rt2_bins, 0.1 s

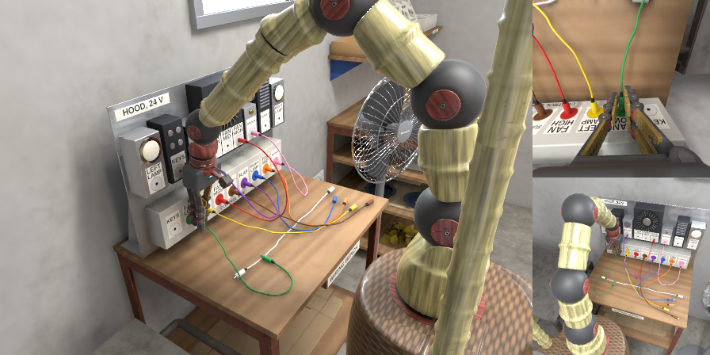R 623 77 87, 19 0 -98, 1 100 1, 11. Camera -63 692 679, 53 -71 -47, -81 -58 -4

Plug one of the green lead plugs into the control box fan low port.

0 130 128 129 128 127 128 255
